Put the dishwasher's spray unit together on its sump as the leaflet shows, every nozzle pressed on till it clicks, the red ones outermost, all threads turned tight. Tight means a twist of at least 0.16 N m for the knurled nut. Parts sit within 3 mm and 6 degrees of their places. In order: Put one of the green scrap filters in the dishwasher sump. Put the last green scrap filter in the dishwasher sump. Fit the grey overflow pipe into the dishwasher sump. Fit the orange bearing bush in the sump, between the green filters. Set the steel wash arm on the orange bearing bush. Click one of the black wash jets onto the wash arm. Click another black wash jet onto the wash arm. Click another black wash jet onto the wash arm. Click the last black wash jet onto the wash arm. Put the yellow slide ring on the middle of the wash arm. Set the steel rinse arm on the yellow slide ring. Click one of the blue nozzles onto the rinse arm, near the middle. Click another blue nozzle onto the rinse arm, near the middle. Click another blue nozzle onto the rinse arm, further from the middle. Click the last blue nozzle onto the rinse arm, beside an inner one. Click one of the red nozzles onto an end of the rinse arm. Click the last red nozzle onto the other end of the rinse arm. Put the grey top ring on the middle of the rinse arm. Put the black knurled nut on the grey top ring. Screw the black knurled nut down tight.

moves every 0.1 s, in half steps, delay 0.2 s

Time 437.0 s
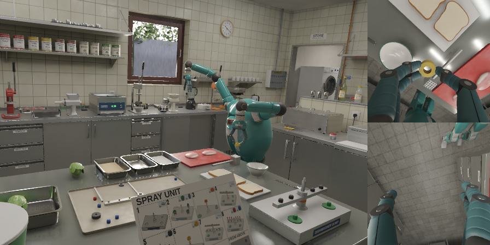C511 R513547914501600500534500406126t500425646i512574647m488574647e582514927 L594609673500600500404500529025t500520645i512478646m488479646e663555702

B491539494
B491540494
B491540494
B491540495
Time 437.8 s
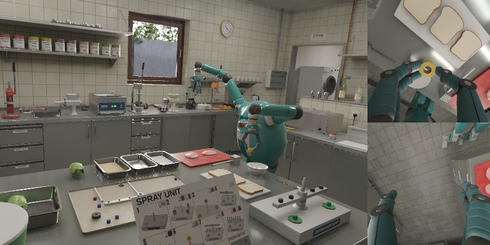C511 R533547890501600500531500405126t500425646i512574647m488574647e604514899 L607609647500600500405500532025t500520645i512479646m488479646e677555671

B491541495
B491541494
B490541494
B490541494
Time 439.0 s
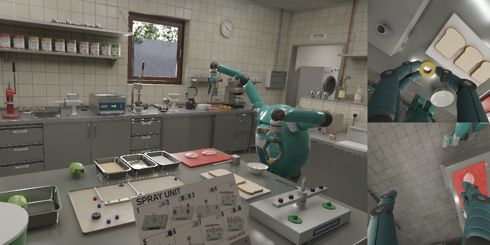C511 R566547848501600500526500403126t500425646i512574647m488574647e635514855 L626609601500600500407500537025t500521645i512479646m488479646e697555624

B492535495
B492534495
B492534496
B493533496
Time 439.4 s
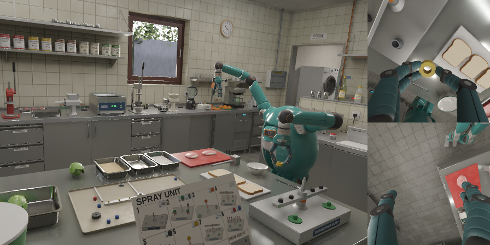C511 R575547835501600500524500403126t500425646i512574647m488574647e644514841 L631609588500600500408500538025t500521645i512479646m488479646e702555610

B493531496
Lm500508498 B493529496
B493528496
B494528496
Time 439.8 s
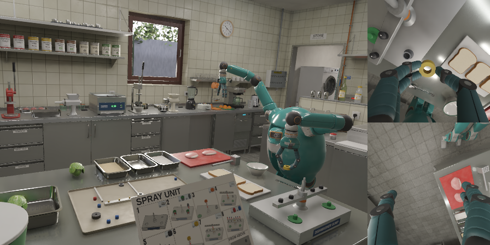C511 R583547823501600500523500403126t500425646i512574647m488574647e652514829 L636609575500600500408500539025t500521645i512479646m488479646e707555596

B494526496
B494525496
B495523497
B495522497
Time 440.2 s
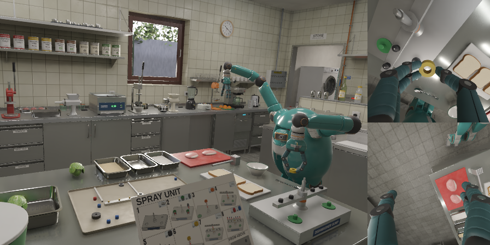C511 R589547814501600500522500402126t500425646i512574647m488574647e659514819 L639609565500600500408500540025t500520645i512478646m488478646e711555585

B495520497
B496519497
B496517498
B496516498
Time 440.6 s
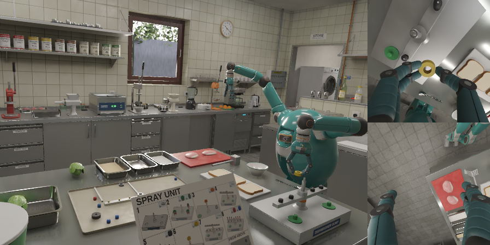C511 R594547806501600500521500402126t500425646i512574647m488574647e664514810 L642609557500600500409500541025t500520645i512478646m488478646e714555577

B497514498
B497512498
B497510499
B498509499
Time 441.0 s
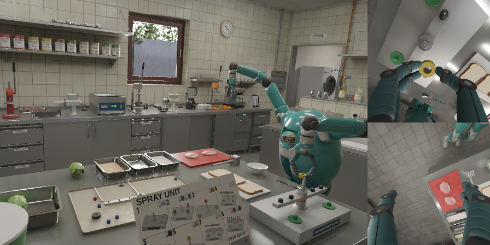C511 R598547801501600500520500402126t500425646i512574647m488574647e667514804 L644609551500600500409500542025t500520645i512478646m488478646e716555570

B499507499
B499506499
hold
B499502500
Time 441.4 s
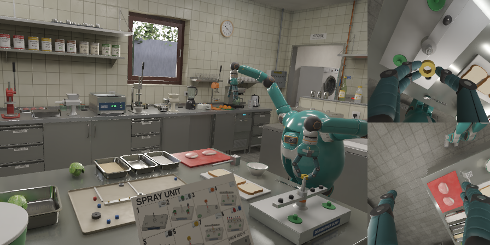C511 R600547797501600500520500402126t500425646i512574647m488574647e670514801 L645609548500600500409500542025t500520645i512478646m488478646e717555566

hold
hold
hold
hold
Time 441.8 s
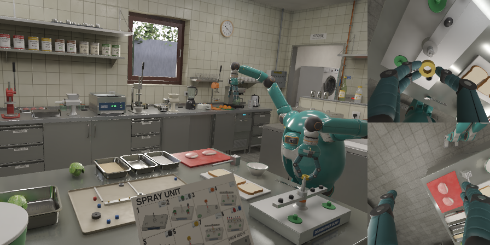C511 R601547797501600500520500402126t500425646i512574647m488574647e670514800 L646609547500600500409500542025t500520645i512478646m488478646e718555565

L499480498
L497460495499500498500
L490450485497500499500
L482454473
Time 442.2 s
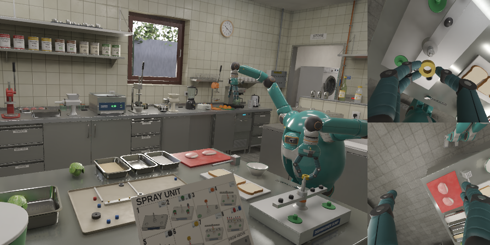C511 R600547797501600500520500402126t500425646i512574647m488574647e670514800 L645608547500600500409500542025t500520645i512478646m488478646e717554566

L480478470499500498500
L483506478498500497500
L490512488
hold
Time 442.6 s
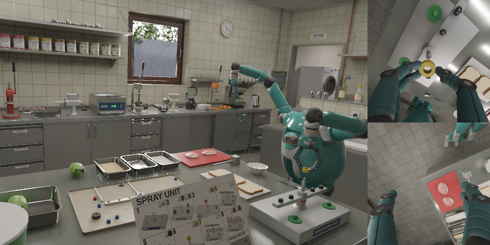C511 R601547797501600500520500402126t500425646i512574647m488574647e670514800 L643599543500600499409500542025t500520645i512478646m488478646e711555566

hold
hold
L502518499498500501500
L503534498497500502500
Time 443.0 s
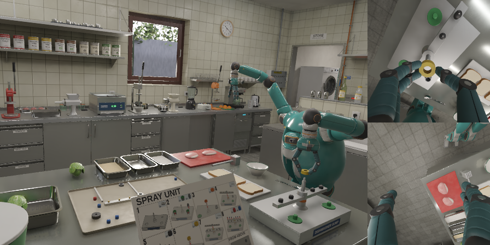C511 R601547797501600500520500402126t500425646i512574647m488574647e670514800 L641600540501600498409502542025t500520645i512478646m488478646e709556566

L503530498
L502518499499500503500
L500512500
L500510500
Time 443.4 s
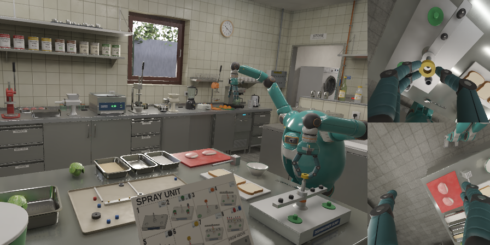C511 R601547797501600500520500402126t500425646i512574647m488574647e670514800 L641605540501600497409502542025t500520645i512478646m488478646e711556565

L500510500
L499512498
L497512499
L498510501
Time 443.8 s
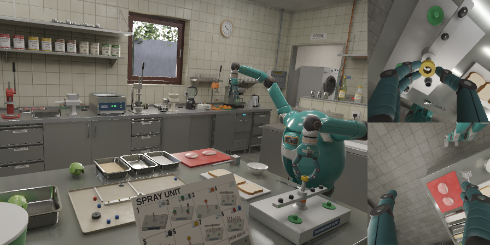C511 R601547797501600500520500402126t500425646i512574647m488574647e670514800 L642608540500600497409501542025t500520645i512478646m488478646e712557565

L500510500
Li500509497
hold
hold
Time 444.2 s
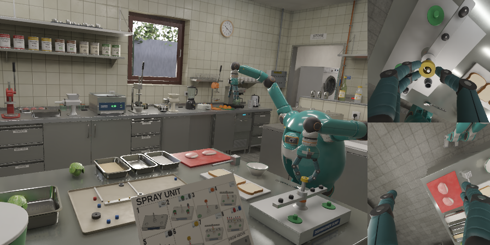C511 R601547797501600500520500402126t500425646i512574647m488574647e670514800 L641609540499600496409501542024t500520645i512478646m488478646e712557565

L499526503
L498542501
L499548498
L502540499
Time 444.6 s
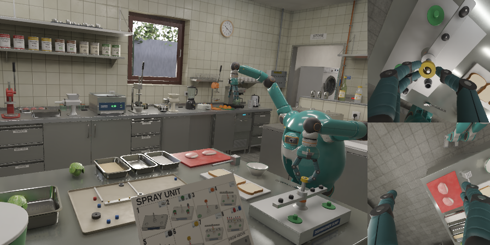C511 R601547797501600500520500402126t500425646i512574647m488574647e670514800 L641609540499600496409501542024t500520645i512479646m488478646e712557565

L502530499
L501518497
L499508498i500506498
hold
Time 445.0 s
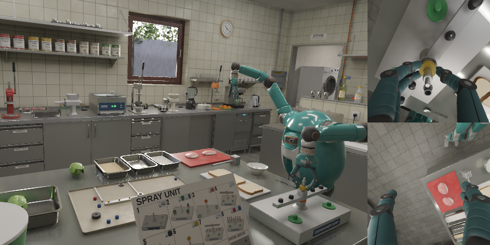C511 R601547797501600500520500402126t500425646i512574647m488574647e670514800 L641620540500600497409501542024t500521645i512480646m488479646e713559565

hold
Lt500495499i500503499m500504499
Lt500499500i500501500m500501500
Lt500501500i500499500m500498500
Lt500503500i500497500m500497500
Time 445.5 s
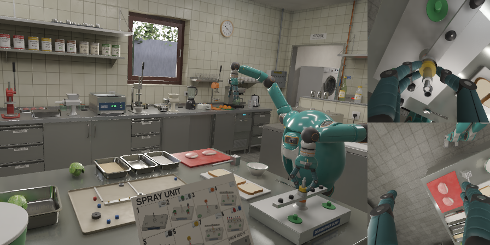C511 R601547797501600500520500402126t500425646i512574647m488574647e670514800 L641621540500600497409501542025t500521646i512479646m488478646e713559565

Lt500504500i500496500m500496500
Lt500509499i500492500m500492500
Lm500494500
Li500495501
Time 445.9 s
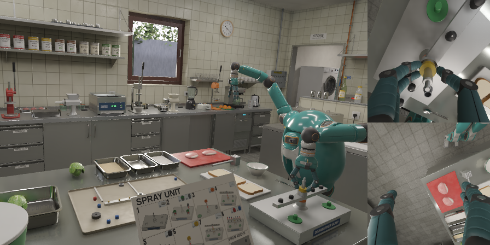C511 R601547797501600500520500402126t500425646i512574647m488574647e670514800 L641621540500600497409501542030t500524646i512477646m488476646e713559565

Lt500502500
hold
Li500499500
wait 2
L500492500
L500480500
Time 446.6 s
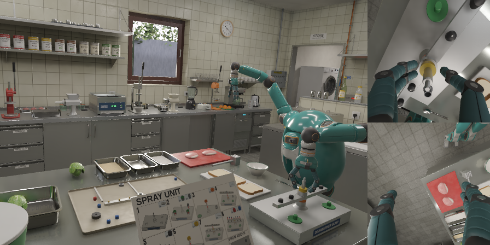C511 R601547797501600500520500402126t500425646i512574647m488574647e670514800 L641621540500600497409501542045t500532645i512470647m488470646e713559565

L502462499
L502448499
L501438502
L499432503
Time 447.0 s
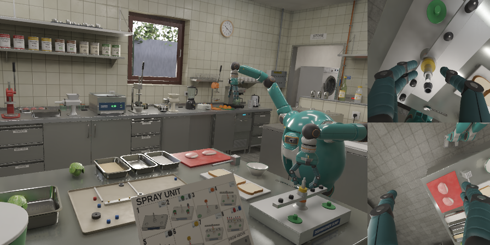C511 R601547797501600500520500402126t500425646i512574647m488574647e670514800 L642615540499600497409501542045t500532645i512469647m488470646e713558565

L500432500
L502438499
L502462499
L500486500
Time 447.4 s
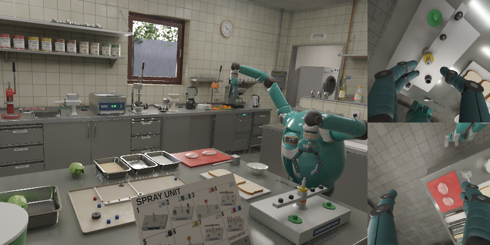C511 R601547797501600500520500402126t500425646i512574647m488574647e670514800 L641600540499600497409501542045t500532645i512469647m488470646e711556565

hold
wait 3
B500499500
B501497500
B501495500
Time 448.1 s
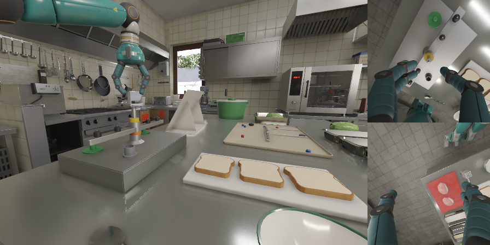C510 R632445197499600499429500570126t500425646i512574647m488574647e576412156 L455495388498600503599501515045t500532645i512469647m488470646e413453328

B502494500
B502492500
B502490500
B503488500
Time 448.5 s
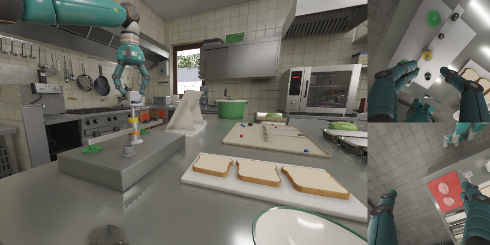C510 R630444195499600499429500571126t500425646i512574647m488574647e573411154 L454494386498600503599501515045t500532645i512469647m488470646e410452326

B504486500
B504485500
L502500500 B504483499
B505481499
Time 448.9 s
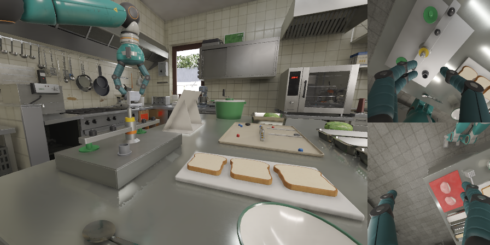C510 R626444194499600499429500571126t500425646i512574647m488574647e570412153 L450495385499600503599501515045t500532645i512469647m488470646e407453325

B505479500
B506478500
B506477500
B506475500
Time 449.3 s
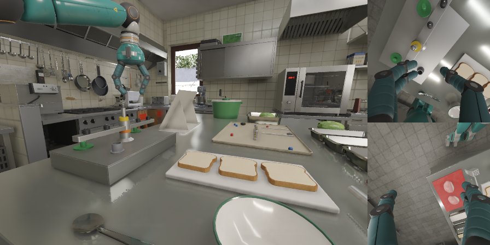C510 R635442195499600499429500571126t500425646i512574647m488574647e579409154 L460492387499600503599501515045t500532645i512469647m488470646e417451327

B507473500
B507472499
B508471499
B508469500
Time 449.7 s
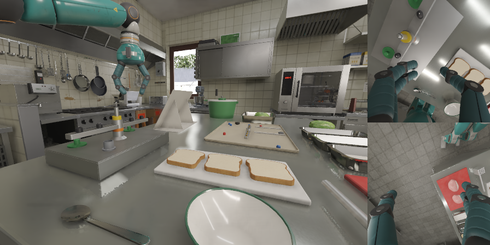C510 R628446194499600499429500571126t500425646i512574647m488574647e573413152 L451496385499600503599501515045t500532645i512469647m488470646e410454324

B508468500
B508467500
B509466499
B509465499
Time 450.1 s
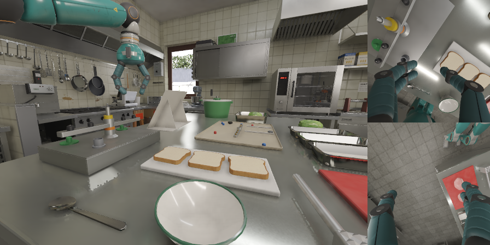C510 R628449190499600499430500571126t500425646i512574647m488574647e571416149 L454499383499600503599501514045t500532645i512469647m488470646e410458323

B509464499
B510463500
B510462500
B510462500
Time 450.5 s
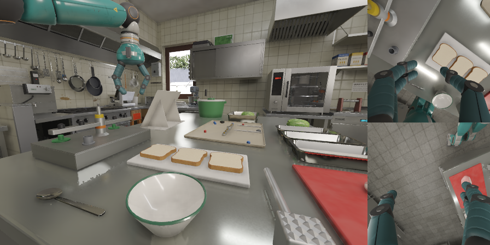C510 R628446194499600499429500571126t500425646i512574647m488574647e572413153 L452496385498600503599501515045t500532645i512469647m488470646e409454326

B510461499
B510460499
B510460500
B510460500
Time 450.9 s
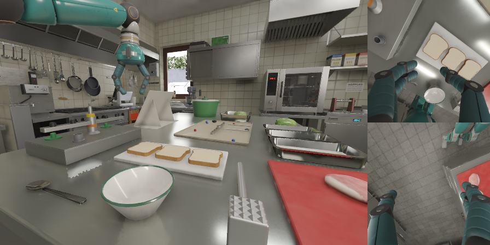C510 R631447194499600499430500571126t500425646i512574647m488574647e576414153 L456497387498600503599501514045t500532645i512469647m488470646e414455327

B510459499
B511459499
B511459500
B511459500
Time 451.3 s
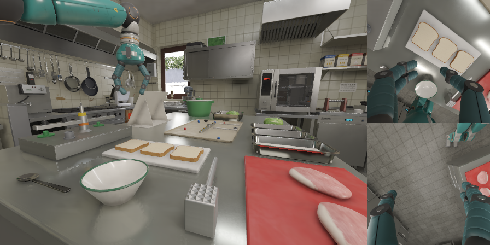C510 R633449190499600499430500571126t500425646i512574647m488574647e577416149 L458499383499600503599501514045t500532645i512469647m488470646e415458323

B510459499
B510459499
B510459500
B511459500
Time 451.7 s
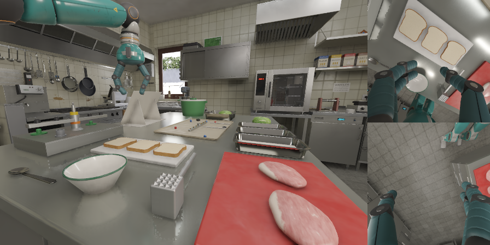C511 R628449194499600499429500571126t500425646i512574647m488574647e572416153 L451499385498600503599501515045t500532645i512469647m488470646e408458325

B510460499
B510461499
B510461500
B510461500
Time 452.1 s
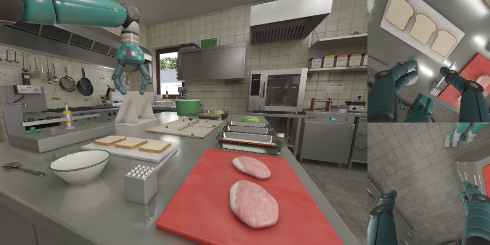C510 R631448192499600499430500571126t500425646i512574647m488574647e575415151 L457498384498600503599501514045t500532645i512469647m488470646e413456325

B510462499
B509463499
B509464500
B509465500
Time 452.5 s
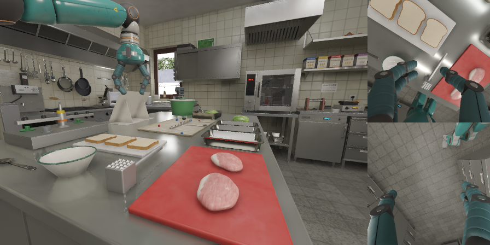C511 R627449193499600499430500571126t500425646i512574647m488574647e571416152 L452499385498600503599501514045t500532645i512469647m488470646e408457326

B509466500
B508467499
B508469499
B508470500
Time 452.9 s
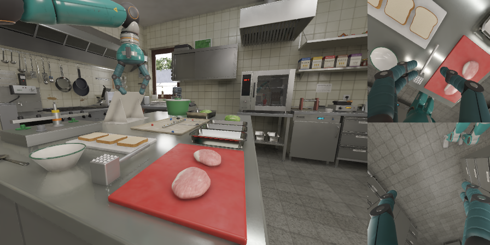C510 R629446194499600499430500571126t500425646i512574647m488574647e573413153 L454496386498600503599501514045t500532645i512469647m488470646e411454327

B508471500
B507472500
B507473499
B506475500
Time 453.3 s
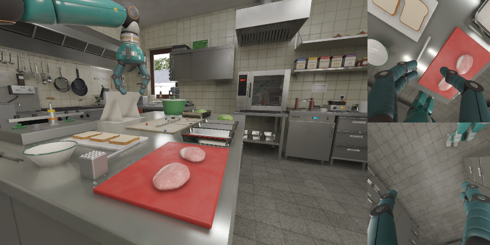C511 R631448191499600499429500571126t500425646i512574647m488574647e575415150 L456498382498600503599501515045t500532645i512469647m488470646e413456323

B506477500
B506478500
B505479499
B505481499
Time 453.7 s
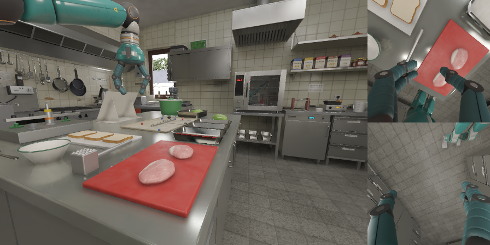C510 R632446195499600499429500571126t500425646i512574647m488574647e575413154 L455495386498600503599501515045t500532645i512469647m488470646e412454327

B504483500
B504485500
B503487500
B503489500
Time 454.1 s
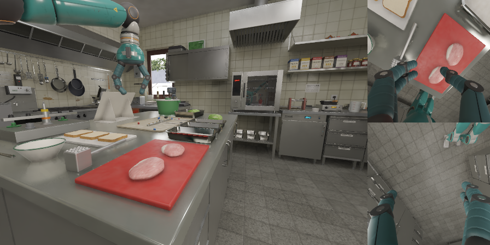C509 R630445196499600499430500571126t500425646i512574647m488574647e573412155 L455495388498600503599501514045t500532645i512469647m488470646e411453329

B503490500
B502492500
B501494500
B501496500
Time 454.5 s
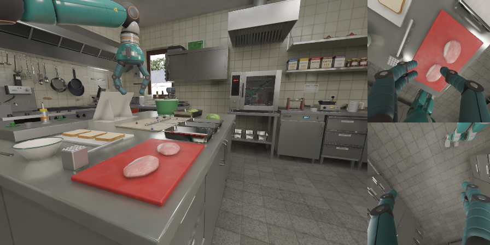C510 R629448191499600499431500572126t500425646i512574647m488574647e572415151 L456498385499600503599501513045t500532645i512469647m488470646e412457326

B501497500
hold
B503499501
B507499502
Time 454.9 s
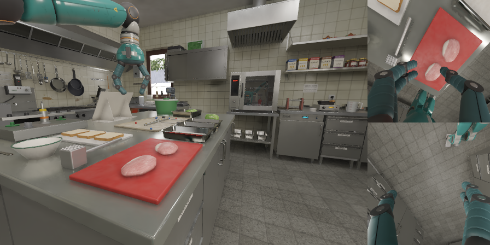C510 R627447198499600499429500571126t500425646i512574647m488574647e570414156 L450497389498600503599501515045t500532645i512469647m488470646e407455329

B510499504
B514498506
B518497507
B522496508
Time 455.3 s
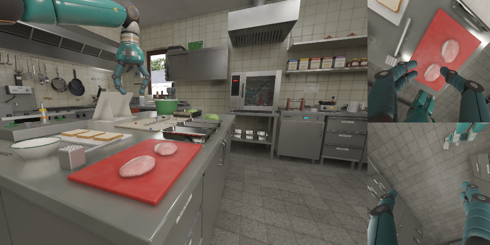C510 R631445195499600499429500571126t500425646i512574647m488574647e575412154 L455495386499600503599501515045t500532645i512469647m488470646e412453327

B525496510
B529495512
B533495513
B536494514
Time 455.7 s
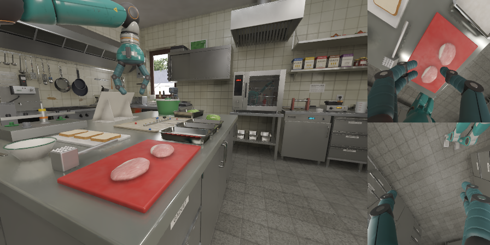C509 R625445194499600499429500571126t500425646i512574647m488574647e569412153 L449495386499600503599501515045t500532645i512469647m488470646e406453326

B539494515
B542493517
B545493518
B548493519
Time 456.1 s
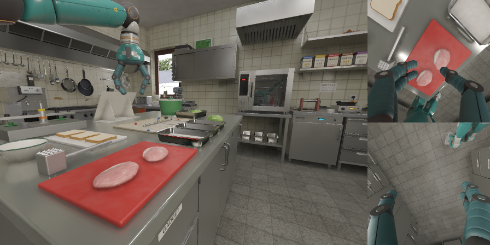C510 R635450193499600499429500571126t500425646i512574647m488574647e578417152 L459500385499600503599501515045t500532645i512469647m488470646e416459325

B552492520
B555492522
B557492523
B559491524
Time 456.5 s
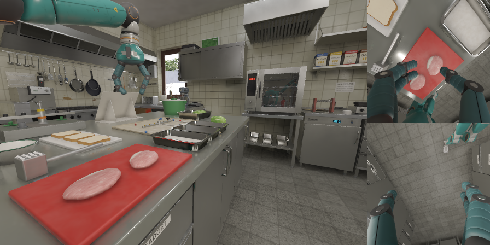C510 R633446199499600499429500570126t500425646i512574647m488574647e577413158 L456496390499600503599501515045t500532645i512469647m488470646e414455330

B561491524
B563491525
B566490526
B568490527
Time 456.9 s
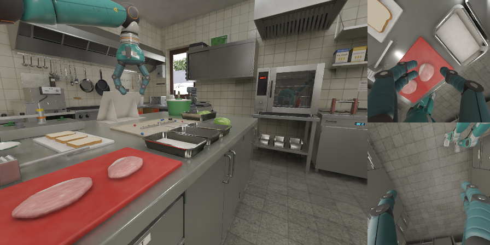C509 R634450195499600499429500570126t500425646i512574647m488574647e578418154 L457500385499600503599501515045t500532645i512469647m488470646e414459325

B570490527
B571490528
B572489529
B573489529
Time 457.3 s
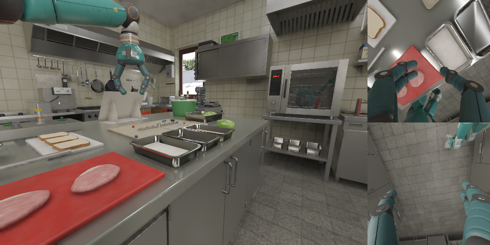C510 R631447198499600499430500571126t500425646i512574647m488574647e574414157 L455497390499600503599501515045t500532645i512469647m488470646e412455330

B574489529
B574489529
B575489530
B576490530
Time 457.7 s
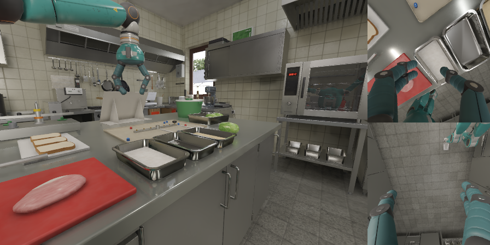C510 R633448200499600499428500570126t500425646i512574647m488574647e577415158 L454498389498600503599501516045t500532645i512469647m488470646e411456328

B576490530
B576489530
B576489530
B575489530
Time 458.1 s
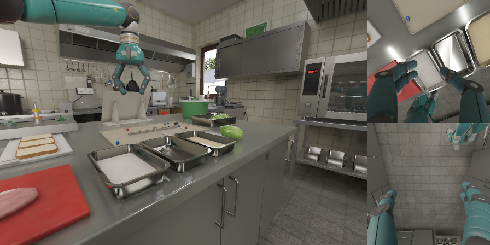C510 R633445199499600499428500569126t500425646i512574647m488574647e577412157 L454495387498600503599501517045t500532645i512469647m488470646e412453327

B574489529
B573489529
B572490529
B572490529
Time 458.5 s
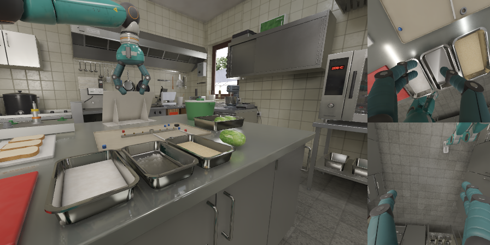C510 R632446200499600499429500570126t500425646i512574647m488574647e576413159 L455496390498600503599501515045t500532645i512469647m488470646e412454331

B571490528
B569490527
B567490526
B564490525
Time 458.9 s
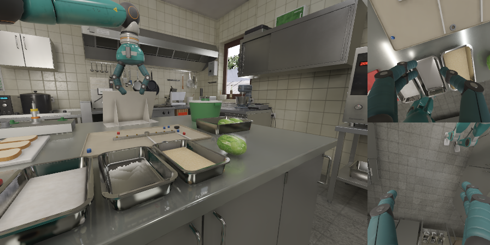C510 R632447197499600499429500570126t500425646i512574647m488574647e576414156 L456497387499600503599501515045t500532645i512469647m488470646e413455328

B562491525
B560491524
B558491523
B556491522
